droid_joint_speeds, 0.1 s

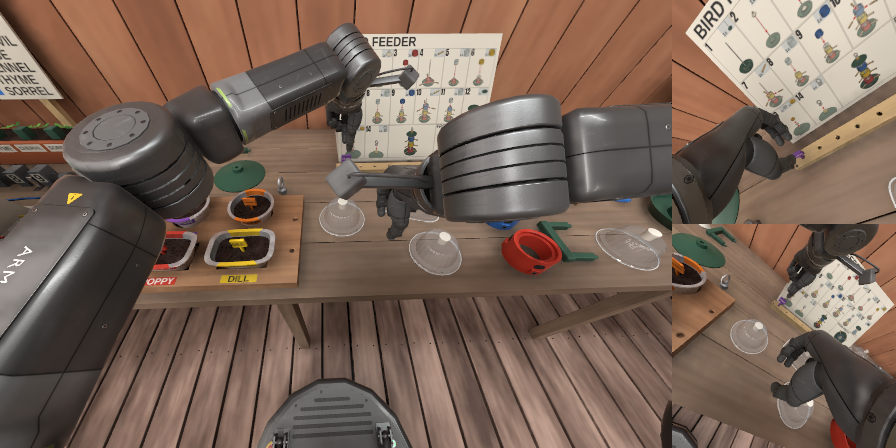R joints 124 41 -87 136 76 -93 95, 411 -107 110, 4 0 -100, 100 -1 4, 32, tips 15 23 124, 24 70 125, 7 71 125, -10 40 66, -21 39 59. L joints 111 -3 -88 51 66 -76 56, 685 -62 92, 0 0 -100, -100 0 0, 21, tips 15 -29 124, 24 -65 125, 6 -65 125, -10 -41 66, -21 -39 59. Torso joints 162. Base. Camera 176 -5 395, 63 -3 -77, -4 -100 1

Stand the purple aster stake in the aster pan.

[0.00, 0.00, 0.00, 0.00, 0.00, 0.00, 0.00, 0.66, 0.000, 0.000, 0.000, 0.000, 0.000, 0.000, 0.000, 0.000, 0.000, 0.000, 0.000, 0.000, 0.000, 0.000, 0.000, 0.00, 0.00, 0.00, 0.00, 0.00, 0.00, 0.00, 0.78, 0.000, 0.000, 0.000, 0.000, 0.000, 0.000, 0.000, 0.000, 0.000, 0.000, 0.000, 0.000, 0.000, 0.000, 0.000, 0.000, 0.000, 0.000, 0.00]
